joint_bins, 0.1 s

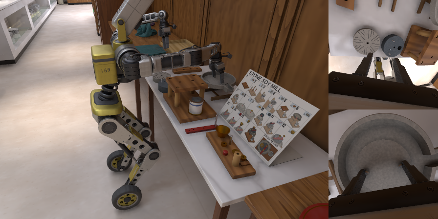R joints 94 3 -102 46 -89 74 44, 626 -38 123, 25 0 -97, 0 -100 0, 90. L joints 120 75 -102 108 -61 92 36, 381 294 253, 0 -34 -94, 0 -94 34, 50. Torso joints 317. Base. Camera -103 -1144 697, 26 80 -54, 95 -31 1

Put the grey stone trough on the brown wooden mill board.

136 132 131 136 131 135 131 185 128 128 128 128 128 128 128 117 128 128 128 128
